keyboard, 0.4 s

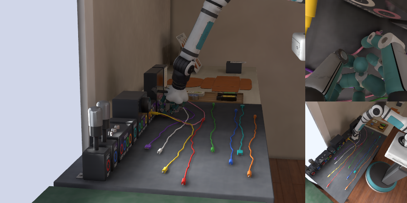R 80 503 2020, -19 92 35, 70 -12 70, 25, tips 0 14 124, 27 -8 147, 17 23 147, 15 -11 102, 23 8 79. Base. Camera 519, 0 21 98, 100 0 0

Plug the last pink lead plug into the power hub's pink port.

> d15 r27 s6 i4 q6 j3 z11
